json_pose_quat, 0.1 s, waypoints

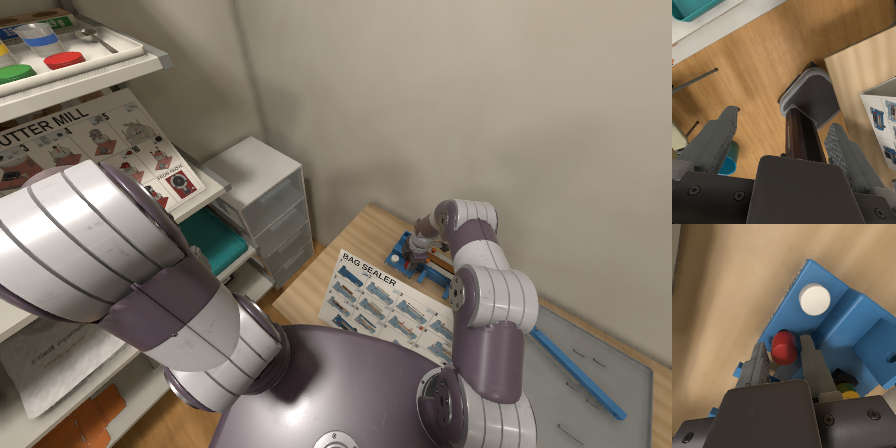R 509 -157 75, 0 0 -100, 96 28 0, 35. L 172 411 391, 0 1 -100, 48 -88 0, 94. Base. Camera 14 17 906, 59 13 -80, 22 -97 0
{"right": {"position": [0.509, -0.157, 0.075], "rotation": [0.002, -0.600, -0.800, -0.001], "gripper": 0.035}, "left": {"position": [0.172, 0.411, 0.391], "rotation": [0.003, -0.969, -0.247, -0.002], "gripper": 0.094}, "base": [0.000, 0.000, 0.000]}

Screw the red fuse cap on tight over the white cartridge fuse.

{"right": {"position": [0.509, -0.157, 0.074], "rotation": [0.003, -0.481, -0.877, -0.001]}, "left": {"position": [0.173, 0.412, 0.390], "rotation": [0.004, -0.969, -0.247, -0.003]}}
